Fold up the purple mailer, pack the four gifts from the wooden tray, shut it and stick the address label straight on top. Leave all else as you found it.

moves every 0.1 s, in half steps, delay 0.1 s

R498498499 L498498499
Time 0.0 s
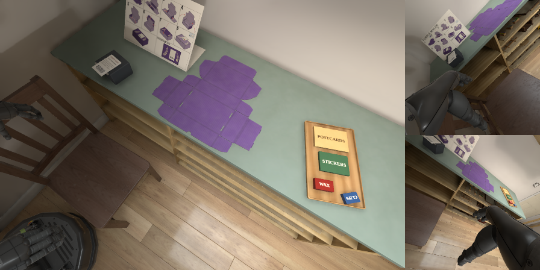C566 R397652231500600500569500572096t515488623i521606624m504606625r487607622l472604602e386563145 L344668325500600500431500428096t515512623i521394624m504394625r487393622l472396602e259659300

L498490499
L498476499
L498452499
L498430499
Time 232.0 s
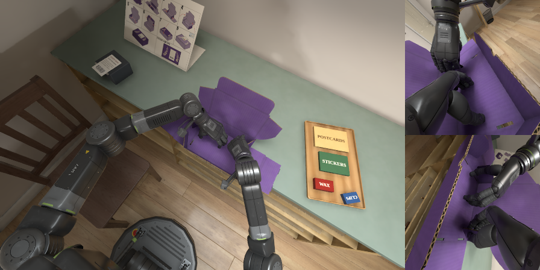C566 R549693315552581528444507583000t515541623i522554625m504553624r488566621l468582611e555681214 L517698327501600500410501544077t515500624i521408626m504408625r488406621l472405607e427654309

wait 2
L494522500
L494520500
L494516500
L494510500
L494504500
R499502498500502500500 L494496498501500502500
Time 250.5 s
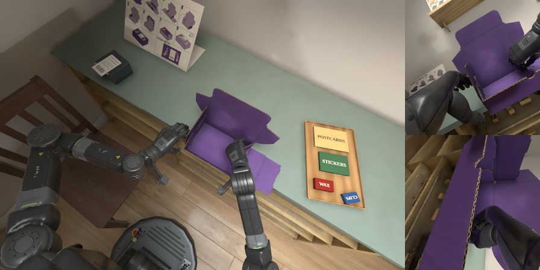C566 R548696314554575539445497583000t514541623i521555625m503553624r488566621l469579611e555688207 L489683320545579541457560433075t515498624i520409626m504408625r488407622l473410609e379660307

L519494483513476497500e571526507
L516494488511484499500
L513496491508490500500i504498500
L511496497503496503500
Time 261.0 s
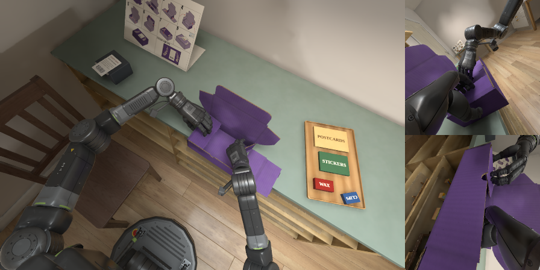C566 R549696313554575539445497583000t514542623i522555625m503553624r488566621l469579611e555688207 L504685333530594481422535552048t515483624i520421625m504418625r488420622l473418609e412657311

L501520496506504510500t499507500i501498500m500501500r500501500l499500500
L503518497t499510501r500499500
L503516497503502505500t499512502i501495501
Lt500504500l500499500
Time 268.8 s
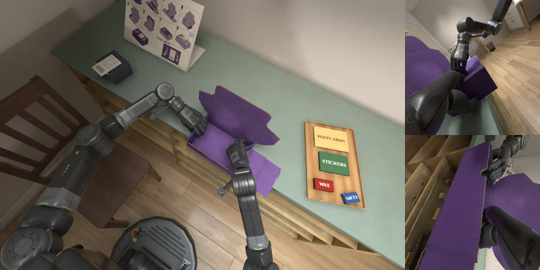C566 R549696313554575539445497583000t514542623i522555625m503553624r488566621l469579611e555688207 L501697335530593480424536555009t515461623i521436624m504437624r488437621l472428609e414662310

L501520498508498515500
L501518498510498517500
L501516496508498515500
L501516496505498512500i500505499m501504499
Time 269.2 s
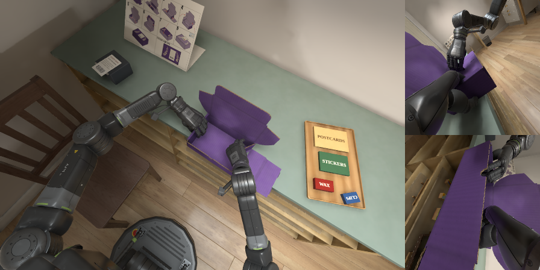C566 R549696313554575539445497583000t514542623i522555625m503553624r488566621l469579611e555688207 L500698336521597486421525556007t516458623i521436625m503436624r487436621l472429609e414658311

hold
Lt501493498l500501500
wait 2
L501510496498500501500t501493497
L501510496495500503500
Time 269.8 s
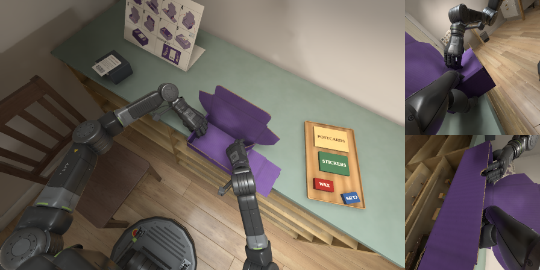C566 R549696313554575539445497583000t514542623i522555625m503553624r488566621l469579611e555688207 L500698336517598489420520556005t516458623i521437624m504437624r488437621l472430609e414657311

L501510496495500505500
L502508499492502508500
L502508499490502507500
L502508499490502507500
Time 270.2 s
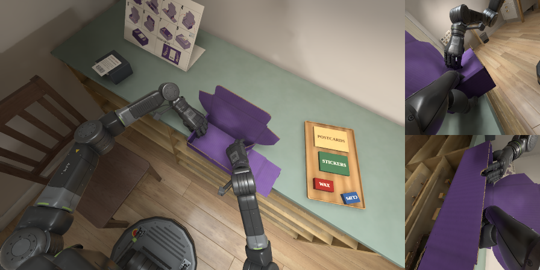C566 R549696313554575539445497583000t514542623i522555625m503553624r488566621l469579611e555688207 L500698336515598486420520557005t516458622i521438624m504438624r488437621l473430609e417657311

L502506499490502507500
L501506498489502509500
L501506498490500507500
L501506498490500506500
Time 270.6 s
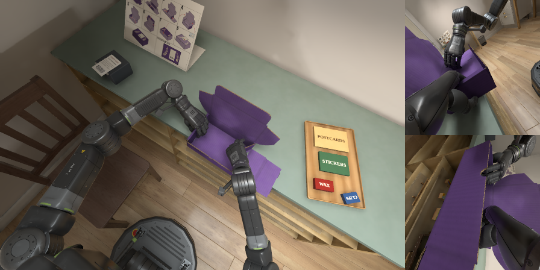C566 R549696313554575539445497583000t514542623i522555625m503553624r488566621l469579611e555688207 L501698336511597480420520557005t516458622i521438624m504438624r488437621l473430609e423656310

L501506498493500504500m500501499
hold
Lt502491497
Ll499501500
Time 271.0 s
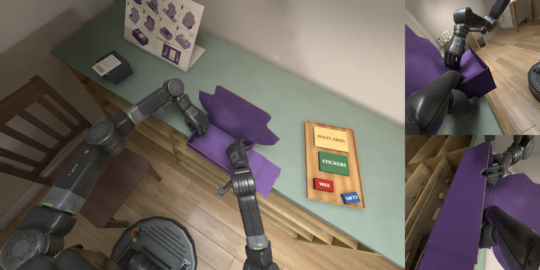C566 R549696313554575539445497583000t514542623i522555625m503553624r488566621l469579611e555688207 L501698336509597477421520557006t515459622i521438624m504438623r488438621l473430609e426655309

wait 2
L499506498499498502500
L499506498502496501500
L499504498508496500500
L501504496513496499500
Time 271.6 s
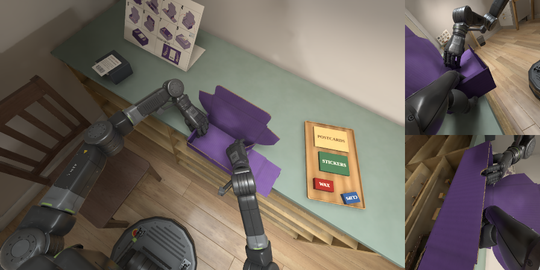C566 R549696313554575539445497583000t514542623i522555625m503553624r488566621l469579611e555688207 L501698336509598480420519557005t516458622i521438624m504438623r488438621l472430609e425655309

L499502496517496499500i499503499l500502500
L500500494518496497500r500501500
L502500494520496495500t501493498
L501500496519496493500m500503499l500501500
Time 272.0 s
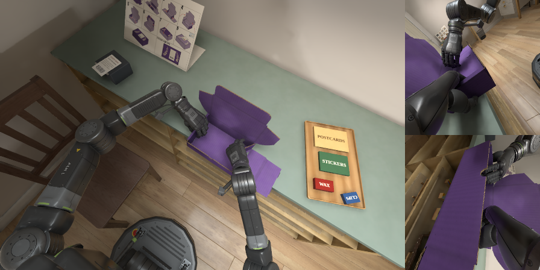C566 R549696313554575539445497583000t514542623i522555625m503553624r488566621l469579611e555688207 L501698336511599492419513557005t516458622i521437624m504437624r487437621l472431609e417656311

L501502496519498491500r500502499
L501502496519498491500e466498503
L501502498519498491500t500493497l500501500
L502500499519498491500
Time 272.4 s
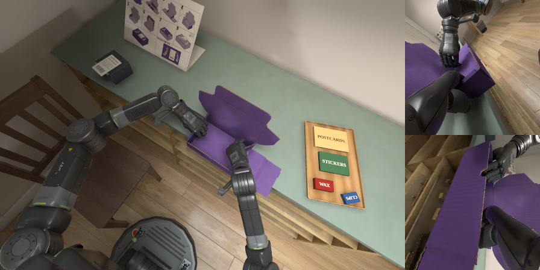C566 R549696313554575538445497583000t514542623i522555625m503553624r488566621l469579611e555688207 L501698336516599506419510557005t517458623i520438624m504437624r487437621l472432609e410656312

L502502499519498491500
L502502499519498491500l500501500
L501502498519498491500t499492497
L501504498519498491500
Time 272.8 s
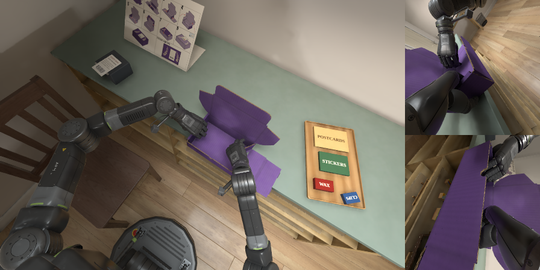C566 R549696313554575539445497583000t514542623i522555625m503553624r488566621l469579611e555688207 L501698336522596519419508558006t517458623i521438624m504438624r487437621l472433609e404656312

L502504499519498491500l500501500
L502504501519498491500
L502504501514498494500
L502504501509498496500
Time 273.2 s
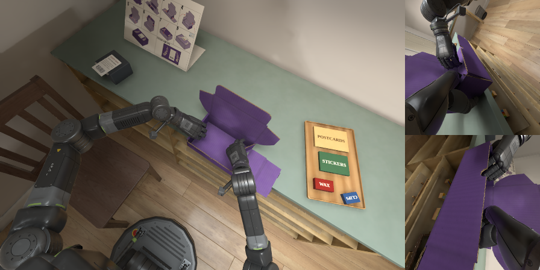C566 R549696313554575538445497583000t514542623i522555625m503553624r488566621l469579611e555688207 L501698336528591531418506558006t517459623i520439624m504438624r487437621l472434609e398657311

hold
hold
hold
L502504501502500501500
L500502500504500499500
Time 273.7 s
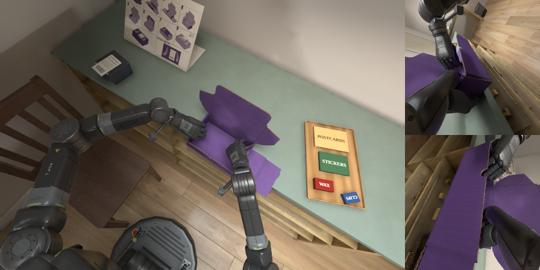C566 R549696313554575538445497583000t514542623i522555625m503553624r488566621l469579611e555688207 L501698336529590533418505557006t517459623i520439624m504438624r487437621l472434609e397657311

L498502499505500497500t498491497i500501500l500501500
L499500498507502496500
L497500497507502496500
L497500497510500494500
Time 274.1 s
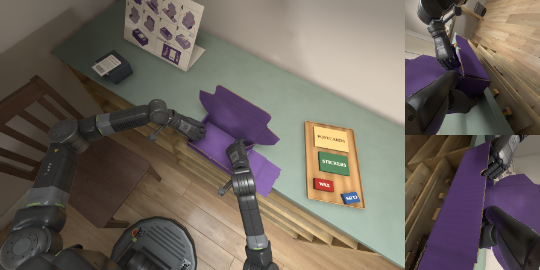C566 R549696313554575539445497583000t514542623i522555625m503553624r488566621l469579611e555688207 L501698336531588536419505558006t516459623i520438624m504438624r487437621l472435609e395658311

L499500498510500493500t498493497i501501500r501501500l500501500
L499500498512500493500t499492497i501502500
L499502498512500493500t499491497
L499502498513498491500l500501500e484500500
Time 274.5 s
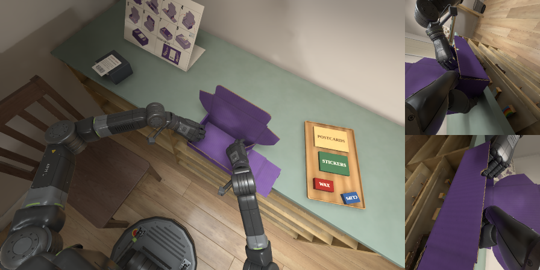C566 R549696313554575539445497583000t514542623i522555625m503553624r488566621l469579611e555688207 L501697336535584542419504559006t515458623i521438624m504437624r488437621l472436609e392659310

L499504498511498491500m500503499
L498504499511500491500
L498504499513502491500t499490496i500503499l500501500
L497506497513502491500
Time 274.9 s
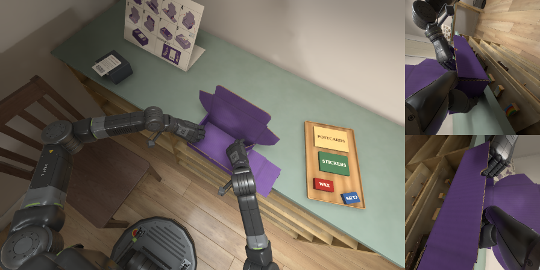C566 R549696313554575539445497583000t514542623i522555625m503553624r488566621l469579611e555688207 L501697335538579548418505558006t516459623i521438624m504438624r488437621l472437609e389658310

L497506497513502491500t499489496
Ll501501500
L498508499
Rl501496500 L498508499505502495500m500503499
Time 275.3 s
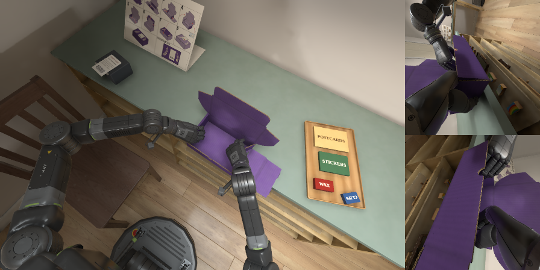C566 R549695313554575539445497583000t514542623i521555625m503553624r488566621l469579611e555688207 L501697335540576551419504558006t516459623i522439624m504438624r488437621l473437609e388659310

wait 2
Rl501497499 L498508499503502497500t499482492i499506498m500505498r500502499
L498508501500502500500t500479490i499508498m500506498r500503499l500502499
Rl501497499 L498506501495502503500t500478490
L499504502490502506500
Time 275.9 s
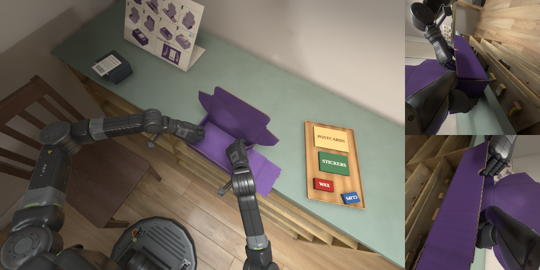C566 R549696313554575539445497583000t514542623i521555625m503553624r488566621l471573610e555688207 L501697335539577550418505558005t516458623i521439624m504438624r488438621l473437609e388659310

L499502502486504506500l500501500
L499500502484504506500
L499500502481502507500
L499498502481502509500i500508497
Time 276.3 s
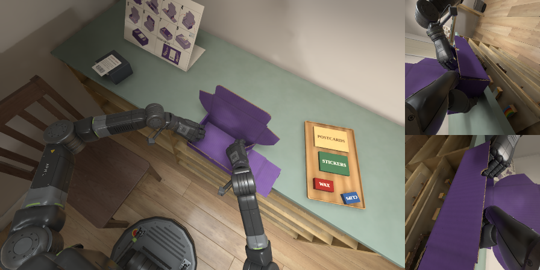C566 R549696313554575539445497583000t514542623i521555625m503553624r488566621l472571610e555688207 L501697335536584541419506558004t515458623i521439625m504438624r488438621l472437609e392658311

L501498502480502511500
L501498502478502511500
L501498502478502511500
L501498502478502511500
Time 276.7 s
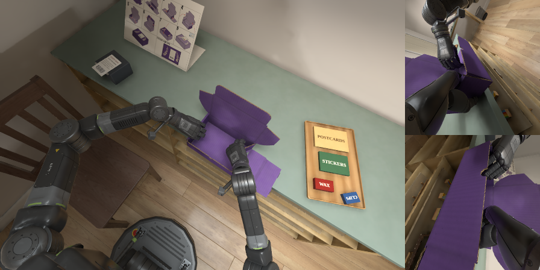C566 R549696313554575538445497583000t514542623i521555625m503553624r488566621l472571610e555688207 L501697336530591529420508559004t515458623i521439625m504438624r488438621l473437609e397658311

L501498502478502511500e534490503
L501498502478502511500
L501498502478502511500t503479490
L501500502480500511500
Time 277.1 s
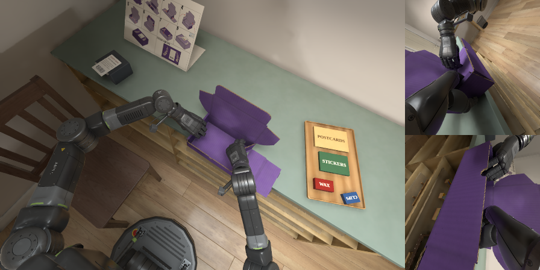C566 R549696313554575538445497583000t514542623i521555625m503553624r488566621l472571610e555688207 L501697336524596515420511559004t514458623i521439625m504438624r488438621l473437609e403656312

L501500502483500510500
L502500501486500506500
L500500500491500504500
hold
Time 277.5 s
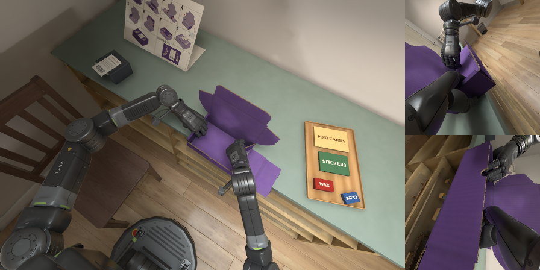C566 R549696313554575538445497583000t514542623i521555625m503553624r488566621l472571610e555688207 L501697336518598503420513559004t514458623i521439625m504438624r488438621l473437609e409656312

hold
Lt504479490i499509497l499502500
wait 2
R499512498t503510496i500497499m501494497l500499500
R499510498t500499500i500499500m500499500l500501500
R499508498499500502500i500501500m500501500r500501500 Lt505479490l500503500
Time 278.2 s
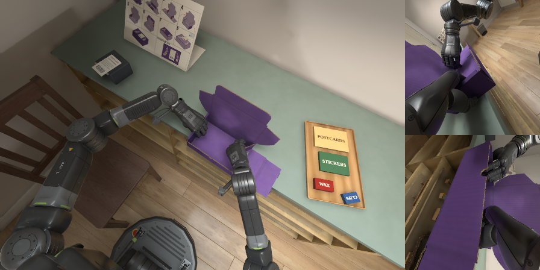C566 R549696313554575538445497583000t513541623i522556625m503553624r488566621l472571610e555688207 L501697336518598502420513559004t514457623i521438625m504438624r488438621l472437609e410656312

R499502498t501499500i500502500m500502500r500502500l500503500
R501492498502500499500t501499500i500503500m500502500r500503500l500503500
Rt501498500i500503500m500503500r500504500l500503500
Rt501490500i500508500m500510500r500508500l500507499
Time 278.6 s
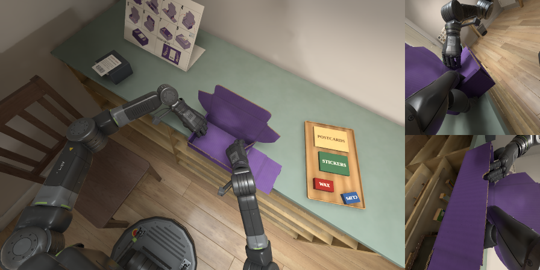C566 R549697313554575538445497583004t514538623i522558625m503556624r488568621l472574610e555689206 L501697336518598501420513559004t515457623i521438625m504438624r488438621l472438610e410656312

R499494498t501488501i500508500m500510501l500505499 Li500511496m500506498l500500499
R499490498t501491501m501508501r500503500l501502500
R499486496r500498500l501497500
R498480493r500496500l500496500
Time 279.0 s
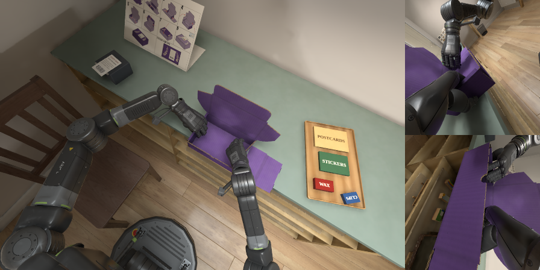C566 R549695313554575539445497583025t515526624i522566625m504566625r488575621l472579609e556688206 L501697336518598501420513558004t515457623i521438625m504438624r488438621l472438609e410656312

R498472491r500496500l500495500
R497464489i499500500r500496500l500496500
R496458486r500496500l500496500
R493452481l500496500
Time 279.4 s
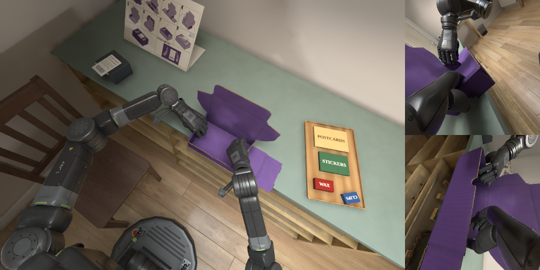C566 R548690311554575539445497583026t515526624i521566625m504567625r488569621l473573609e557686207 L501697336517598501420513558004t515457623i521438625m504438624r488438621l472438609e410656312

R493446479
R488452478501504504500t500501500l500498500
R483458481504506509500
R472472480508510517500
